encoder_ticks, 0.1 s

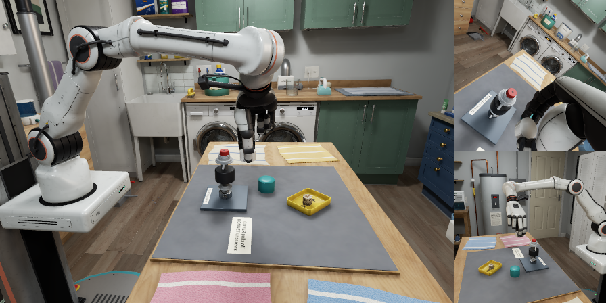R joints 15 35 63 -3 116 -150, 659 -32 1065, 2 1 -100, -9 100 1, 33, tips 21 36 176, 34 91 178, 9 91 178, -14 58 81, -31 58 73. Torso joints 486. Camera 698 -741 1331, -12 93 -35, 99 12 -3
2217,2445,2766,2012,3366,340,33,21,36,176,34,91,178,9,91,178,-14,58,81,-31,58,73,486

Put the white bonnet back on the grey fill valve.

2187,2386,2826,1981,3406,297,19,24,67,168,32,75,173,9,77,172,-15,60,80,-30,58,73,486
